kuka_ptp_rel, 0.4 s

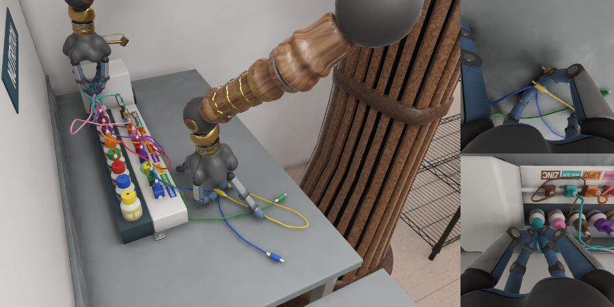R joints 55 67 -111 71 70 -59 -14, 725 -445 1020, 9 -2 -100, 77 64 5, 0, tips 0 -10 179, 10 0 179, 1 10 179, -11 0 179. L joints 16 57 -124 67 -102 50 -97, 535 18 863, -16 -6 -99, -92 -36 17, 17, tips 0 18 163, 143 0 160, 0 -18 163, -140 0 163. Torso joints 709. Base. Camera 861 629 1562, -40 -67 -63, -86 51 1

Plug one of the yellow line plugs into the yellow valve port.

R: PTP_REL {A1 0.00, A2 -0.08, A3 -0.01, A4 -0.10, A5 -0.01, A6 0.05, A7 -0.08}
R: GRIP(0.4)
R: SET_thumb({thumb_x 0.0, thumb_y 4.0, thumb_z -3.0})
R: SET_index({index_x -6.0, index_y 0.0, index_z -5.0})
R: SET_middle({middle_x 0.0, middle_y -5.0, middle_z -5.0})
R: SET_ring({ring_x 5.0, ring_y 0.0, ring_z -5.0})
L: PTP_REL {A1 -0.12, A2 -0.09, A3 0.07, A4 -0.30, A5 0.10, A6 -0.01, A7 -0.19}
L: GRIP(9.0)
L: SET_thumb({thumb_x 0.0, thumb_y -0.5, thumb_z 0.5})
L: SET_middle({middle_x 0.1, middle_y 6.0, middle_z 0.2})
